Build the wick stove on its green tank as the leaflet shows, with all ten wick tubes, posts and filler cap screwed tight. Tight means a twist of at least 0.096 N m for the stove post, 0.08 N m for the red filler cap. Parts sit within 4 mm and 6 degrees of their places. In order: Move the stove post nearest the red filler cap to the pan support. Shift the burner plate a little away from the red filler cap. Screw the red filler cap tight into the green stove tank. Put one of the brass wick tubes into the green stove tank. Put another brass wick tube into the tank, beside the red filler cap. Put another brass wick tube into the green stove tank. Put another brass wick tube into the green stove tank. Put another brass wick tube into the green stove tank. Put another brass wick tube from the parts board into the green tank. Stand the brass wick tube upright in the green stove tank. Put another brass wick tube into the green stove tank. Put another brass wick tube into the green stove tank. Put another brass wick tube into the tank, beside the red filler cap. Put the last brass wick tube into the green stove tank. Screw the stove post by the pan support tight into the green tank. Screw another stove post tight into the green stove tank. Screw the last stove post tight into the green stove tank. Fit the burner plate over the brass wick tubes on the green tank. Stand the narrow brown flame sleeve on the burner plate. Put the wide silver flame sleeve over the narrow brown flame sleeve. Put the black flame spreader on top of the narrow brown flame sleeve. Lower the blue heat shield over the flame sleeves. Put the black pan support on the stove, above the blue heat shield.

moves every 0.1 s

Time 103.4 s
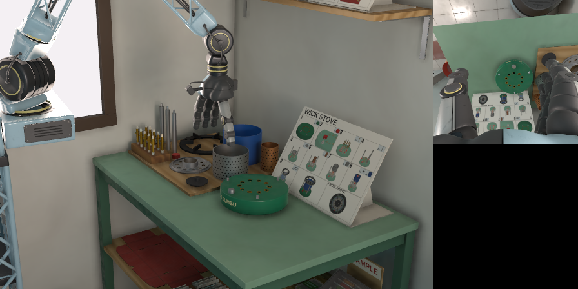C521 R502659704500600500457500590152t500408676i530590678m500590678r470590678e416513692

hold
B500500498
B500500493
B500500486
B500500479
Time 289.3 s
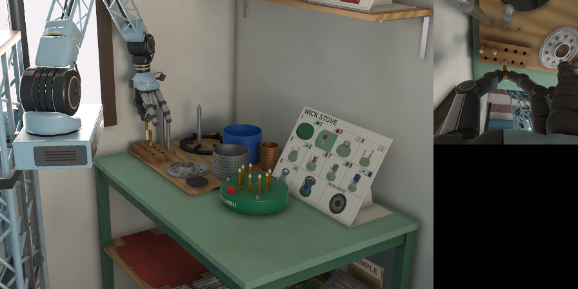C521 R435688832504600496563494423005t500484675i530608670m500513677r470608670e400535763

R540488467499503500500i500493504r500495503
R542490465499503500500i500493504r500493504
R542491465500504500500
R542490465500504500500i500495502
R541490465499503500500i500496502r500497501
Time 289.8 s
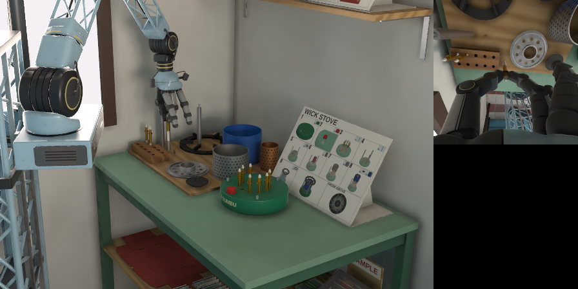C521 R458682813504600496558495419005t500484675i530599675m500513677r470600674e411527753

R541491465499503500500
R541491464500503500500t500508497i500496501r500497501
R542490464500503500500i500497501r500496502
R542490465499503500500
R541492465499504500500
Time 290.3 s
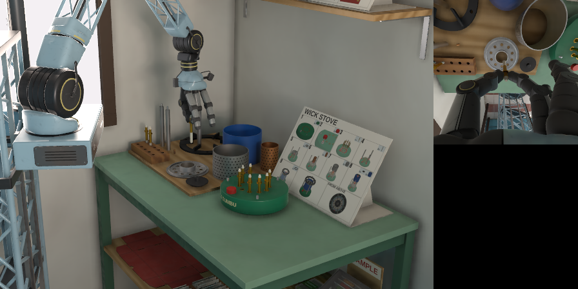C521 R481678795503600495553494416005t500485675i530595676m500513677r470595676e422523744

R541491465500504500500
R542490465500503500500
R542491465499503500500
R541492465499503500500
R541491465500503499500
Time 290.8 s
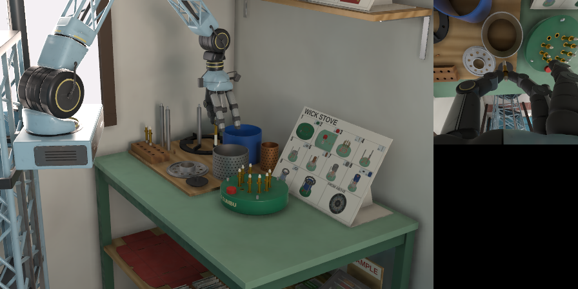C521 R503673776502600495548494413005t500485675i530595676m500513677r470595677e432522735

R542490465500503499500
R542491465500503500500
R541495465500504500500
R541498465500504500500
R538505468500503499500
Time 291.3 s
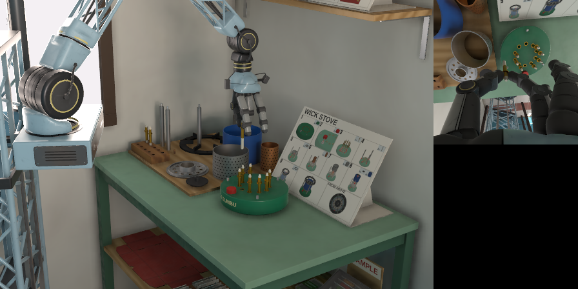C521 R526670757502600495542495410005t500485675i530595676m500513677r470595677e444523727

R534512472500502499500
R526520478500502500500
R520526483500502500500
R513531489
R507533494
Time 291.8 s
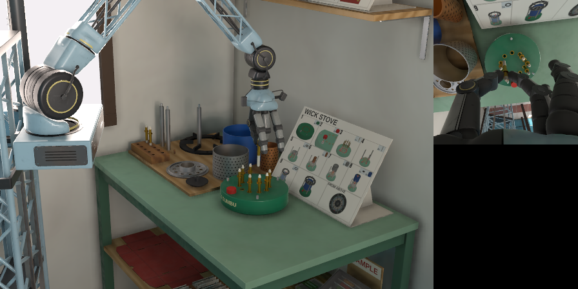C521 R538683748502600495540495409005t500485675i530595676m500513677r470595677e457531727

R503529497e516514503
R501523499e512511502
R500514500
hold
R499500500
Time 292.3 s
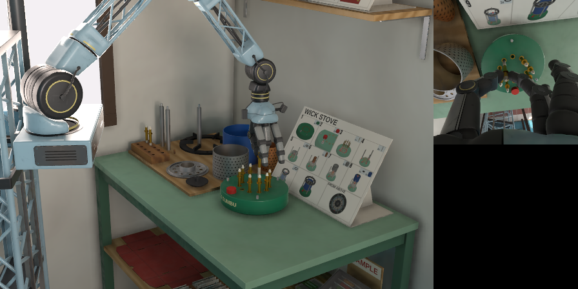C521 R538692748502600495540494409005t500485675i530595676m500513677r470595677e462537728

hold
hold
R500502500
R500505500
R500507500
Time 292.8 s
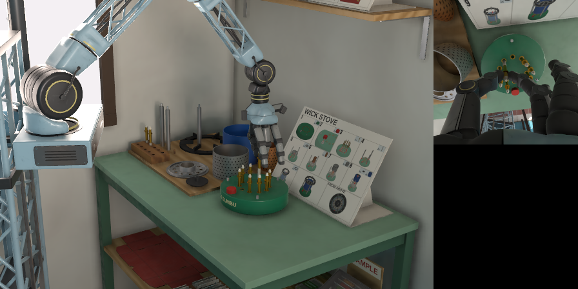C521 R538693747502600495540494408005t500485675i530595676m500513677r470595677e463537729

R500508500
R500511499
R500515499
R500518500
R500518500t500507497m500490496
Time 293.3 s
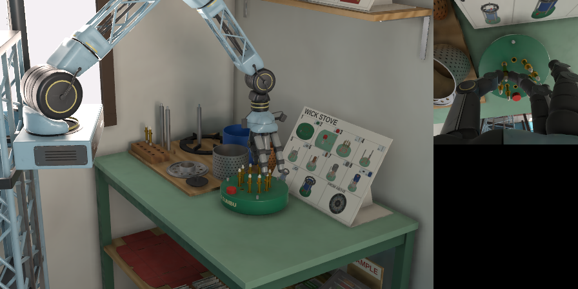C521 R538700748502600495540494408005t500485675i530595676m500513677r470595677e466541730

R500516500t500503499m500495498
R500511500t500499500m500501500
R500506500
Rt500499500
R500500499t500499500m500501500
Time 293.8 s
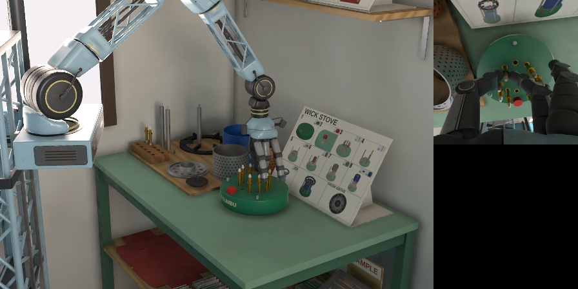C521 R538705748502600495540494409008t500483675i530595676m500515678r470595677e468545731

Rt500498500m500502500
Rt500496500m500503500
hold
Ri500514492m500502500r500515492
R500494500i500517491m500502500r500520488
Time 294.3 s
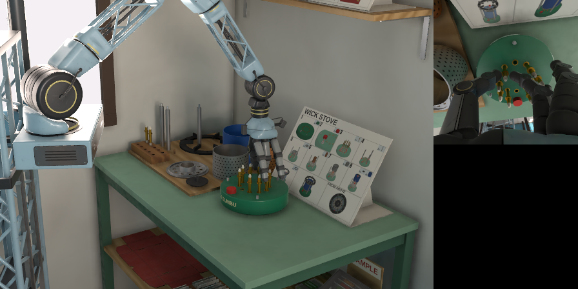C521 R538705747502600495540494408015t500479675i530602673m500518678r470603673e468545731

R499485500i500517490r500520487
R497471502500501500500t500499500i500515490r500515489
R495459505i500513490r500511492
R487456513500502501500r500507494
R476462523499504501500i500505496
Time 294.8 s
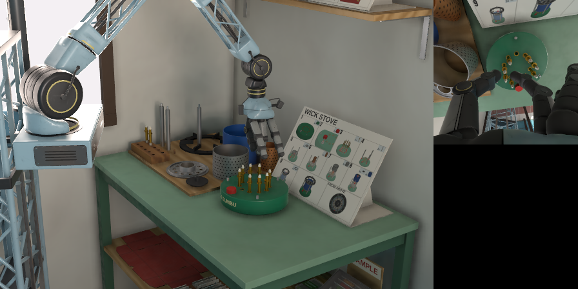C521 R534687751502600495537495407017t500478676i530623659m500519678r470623658e459535729

R468474532499506501500
R463484538499507502500i500501499r500502499
R461492539499508502500
R461497539499508502500
R460500540500507502500i500503497
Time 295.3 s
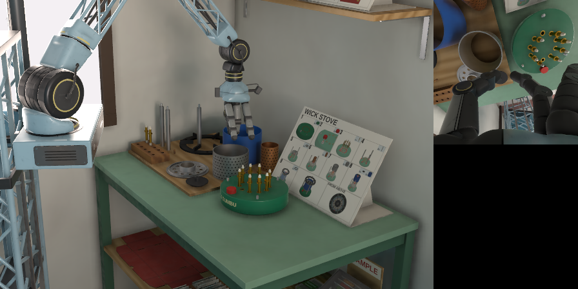C521 R513681771499600494524494403018t500478676i530622660m500519678r470625657e443529738

R460500539500507502500
R460500539500507502500
R460500539500507502500
R461501539500507502500
R461501539500508502500
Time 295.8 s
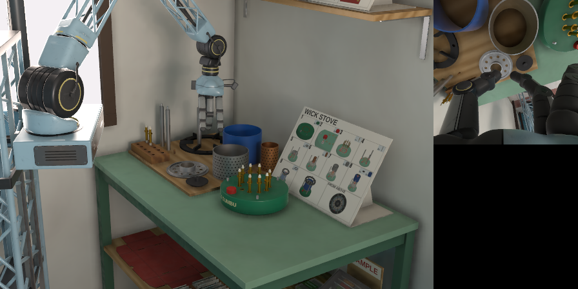C521 R492681792495600494511494401018t500478676i530622659m500519678r470625657e430529747

R460501539500508502500
R460500539500507502500
R461500539500507502500
R461500539501507502500
R460500539501507502500
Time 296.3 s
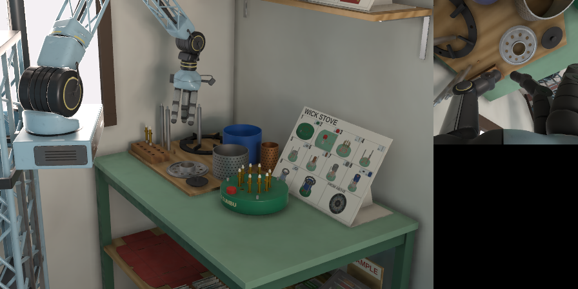C521 R470681814491599495496494400018t500478676i530622659m500519678r470625657e418532756

R460500538500507502500
R461501538500507502500
R461501539501508502500
R461501539501508502500
R461502538501507502500
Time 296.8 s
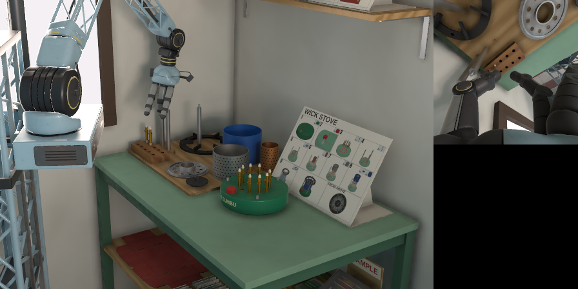C521 R448682835488599496482494402018t500478676i530622659m500519678r470625657e407537764

R462505536501507502500
R466510533501506501500
R472515528501505501500
R478521521501504501500
R486523513501503501500
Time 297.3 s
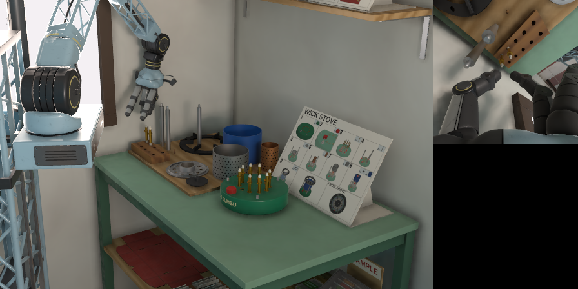C521 R432690850485599498472494404018t500478676i530622659m500519678r470625657e400545772

R494522506
R499515501
hold
R500500499
hold
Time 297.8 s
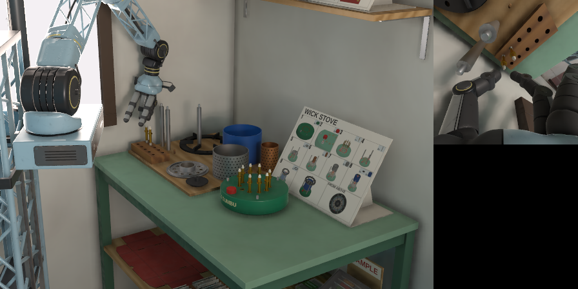C521 R431695851485599498472494404018t500478676i530622659m500519678r470625657e400549775

hold
R501504500
R501509501
R500515501
R500518500i500503498
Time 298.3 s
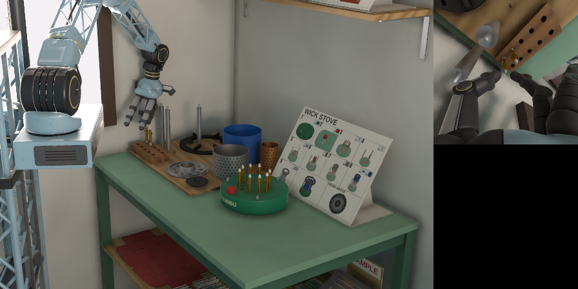C521 R431700851485599498472494404018t500478676i530622659m500519678r470625657e401552777

R500517500t500503500m500497500
R500515500t500504500m500496500
R500511500t500504500m500496500
Rt500504500m500496500
Rt500501500m500499500
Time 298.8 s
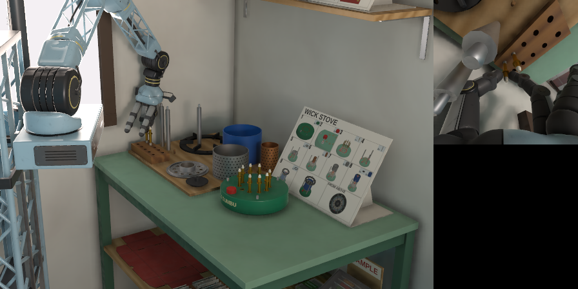C521 R431706851485599498472494404010t500482676i530624657m500515678r470625657e402556779

Rt500503499i500497502m500494498r500497502
R499494500t500504498i500493506m500493497r500494505
R499484500t500505498i500493506m500491497r500493506
R500472499t500506498i500493506r500492506
R501462499t500507498i500492506m500491497r500492506
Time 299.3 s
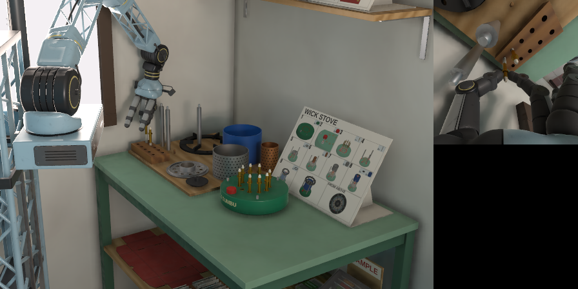C521 R431697851485599499472495404006t500484675i530616664m500513677r470616664e401552777

R502457497i500492506m500490496r500492506
R503455495t500508497i500492505m500489495r500492505
R506456491500501500500i500492505m500488495r500492505
R510459486i500492505r500492505
R516463478499502500500i500492505r500492505
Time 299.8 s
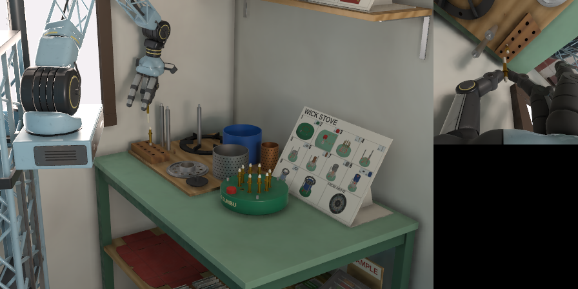C521 R435674846485599500471495405005t500484675i530604672m500513677r470604672e399538766

R521467471499503500500i500493504r500493504
R526473465499503500500
R530481460499504500500
R532489457500504501500
R532495455500504501500i500499500r500498501
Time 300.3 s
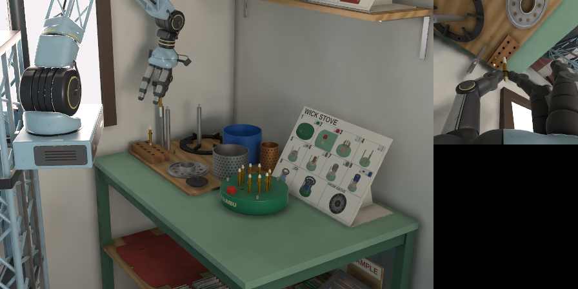C521 R450663826485599501464495407005t500484675i530598675m500513677r470598675e404525753

R533497455499504500500
R533498456499505500500i500498500
R533498456499505500500i500497501
R533498455499504500500
R533498455499504500500
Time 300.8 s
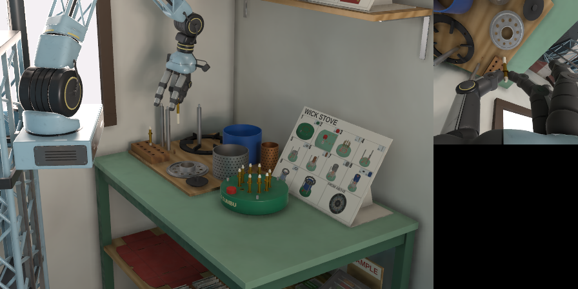C521 R468662802485599501456495410005t500484675i530595676m500513677r470597676e412519743

R533498455500504500500
R533498455500504500500
R532497455499504499500
R532498455499505499500
R533498455499505500500
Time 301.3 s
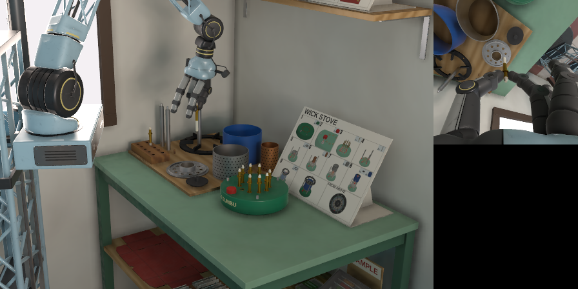C521 R486661778486599503449495414005t500484675i530595676m500513677r470597676e420516734

R533498455500504500500
R533498455500504500500
R533498455499504500500
R533498456499504500500
R533500456500505500500
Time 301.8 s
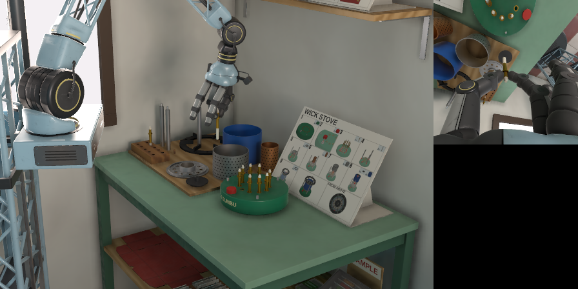C521 R505660754485599504442494418005t500484675i530595676m500513677r470597676e430516727

R532502455500505500500
R531509457499504500500
R529518461499503499500
R524524469500503499500
R517526476500503500500
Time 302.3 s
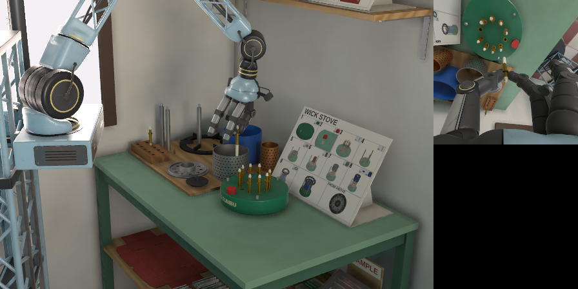C521 R520668734485599505437494423005t500484675i530595676m500513677r470597676e443521724

R512529483
R508532489500501499500
R505534492500501499500
R504535494
R502531498
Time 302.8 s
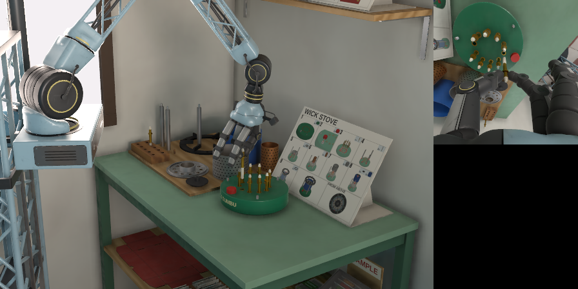C521 R524687729485599505436494424005t500484675i530595676m500513677r470597676e456530726

R501525499
R499515500
hold
hold
hold
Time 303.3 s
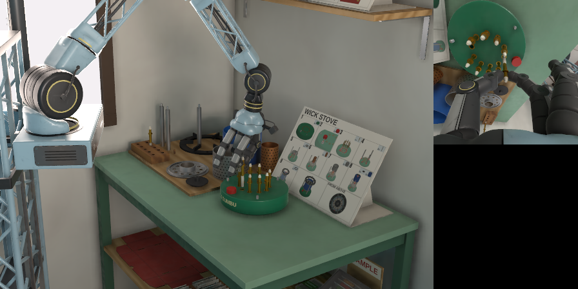C521 R524692729486599505436494424005t500484675i530595676m500513677r470597676e460534727

R500500499
R500501499
R500504500
R500506500
R500508500
R500509500
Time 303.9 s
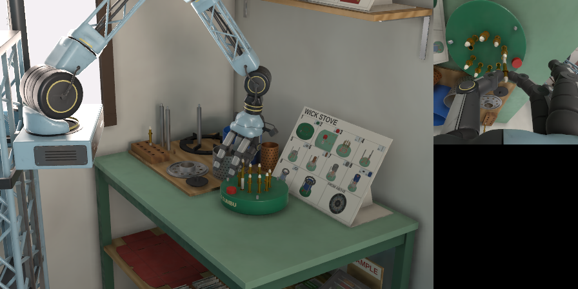C521 R524694729486599505436494424005t500484675i530595676m500513677r470597676e461535728

R500512500
R500515500
R500518500
R500518500t500505498m500492497
R500515500t500502499m500498499
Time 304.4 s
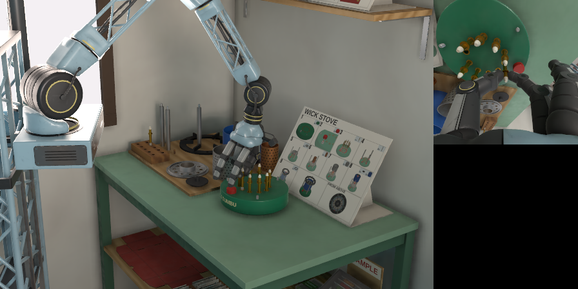C521 R524703729486599505436494424005t500484675i530595676m500513677r470597676e466540729

R500510500t500499500m500501500
R500504500
Rt500498500m500501500
hold
Rt500496500m500503500
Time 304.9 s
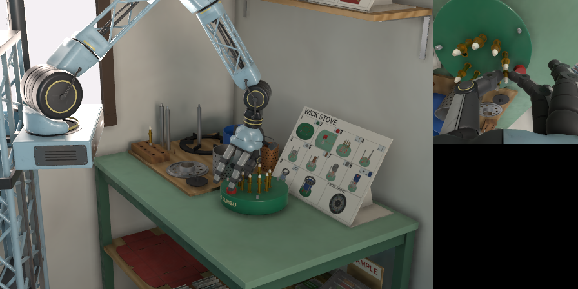C521 R524705729486599505435494424009t500483675i530595676m500515677r470597676e467542729

Rt500499500i500530481m500499500r500527481
Rt500504499i500527484m500494498r500524484
Ri500514491r500514491
R500497501r500498502
R500496501t500503499i500499501m500496499r500496503
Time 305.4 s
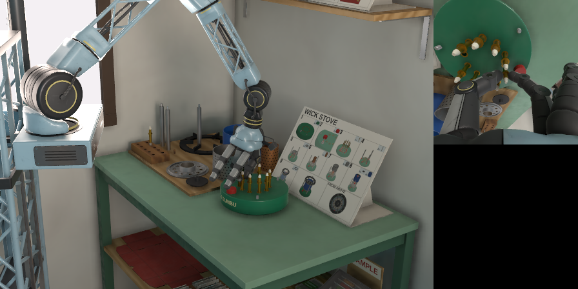C521 R524705729486599505436494424007t500483675i530617664m500514677r470617663e467542729

R500500500t500499500i500502499m500501500r500499500
R500504500t500498500m500502500r500503497
Rt500498500m500502500
Rt500498500m500502500
hold
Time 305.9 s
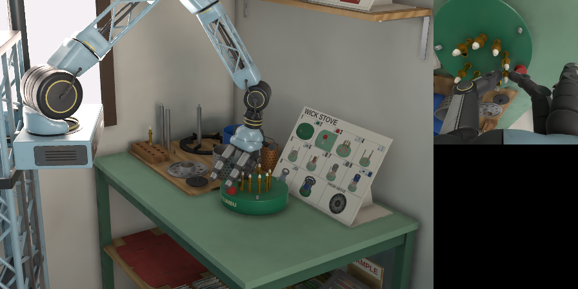C521 R524706729486599505436494424011t500481675i530618663m500515677r470618662e467542730

Ri500503497m500502501r500502499
Rt500499501i500505496m500503501r500504497
R500498500t500498501r500505497
R500490500r500504497
R499480501i500505496
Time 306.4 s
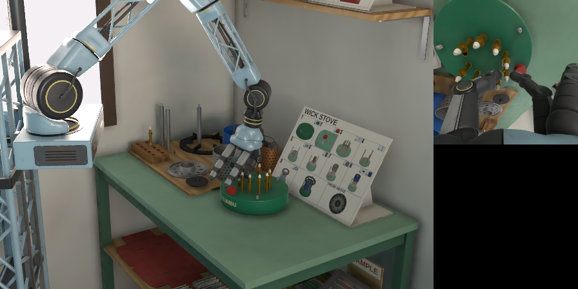C521 R524704729486599505436494424016t500479676i530621661m500519678r470624658e466541729

R495468505500498500500i500504496r500501499
R490463512500495500500
R481468525499491499500
R473478536499488499500
R469486542499485499500
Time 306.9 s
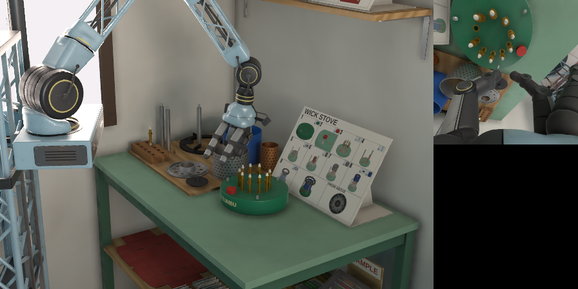C521 R516688739487599503445495417017t500479676i530624657m500519678r470624657e452530731

R469492543499484499500
R468496543499485499500
R467498544499485499500
R467498543499484499500
R468498543499484499500
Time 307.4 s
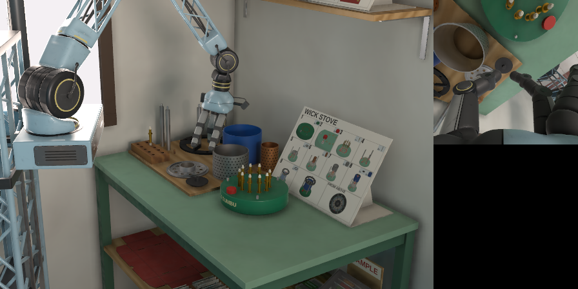C521 R498685762489599497472494404017t500479676i530625657m500519678r470624657e437526739

R468498543500485499500
R468498543500485499500
R468498542500484499500
R467498543500484499500
R467498543500485499500
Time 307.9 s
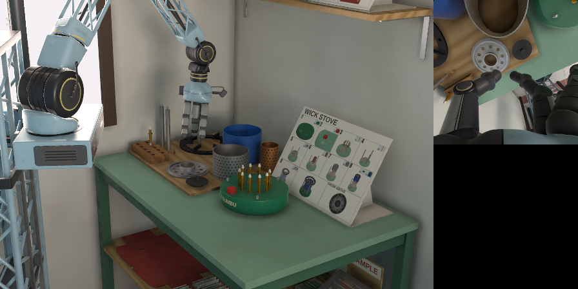C521 R481684785493600494501494400017t500479676i530625657m500519678r470624657e424526747

R468498543500485498500
R468498543501485498500
R467498543501485499500
R468498542501484499500
R468498542501484499500
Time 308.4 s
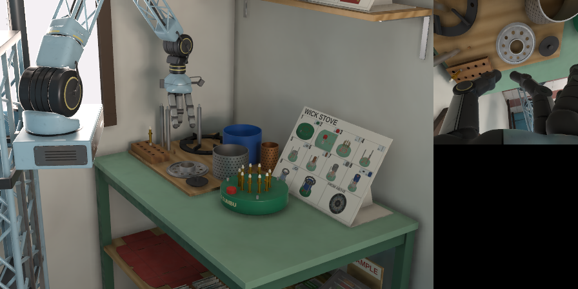C521 R463683809498600493530494405017t500479676i530625657m500519678r470624657e413529754

R468498543501485499500
R468498543501485498500
R467499543501484498500
R467502541501485499500
R471506537501486499500
